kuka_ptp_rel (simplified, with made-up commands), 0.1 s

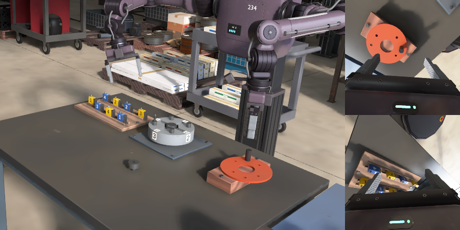R joints 61 86 -67 106 -76 18 72, 404 -357 119, 3 39 -92, -63 73 29, 110. L joints 109 49 -116 87 -79 13 64, 530 312 151, 0 0 -100, -88 -47 0, 110. Torso joints 771. Base. Camera 1679 924 660, -73 -58 -36, -65 76 8

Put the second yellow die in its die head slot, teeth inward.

R: PTP_REL {A1 4.21, A2 -2.24, A3 -4.02, A4 -0.49, A5 -0.52, A6 -0.55, A7 -2.94}
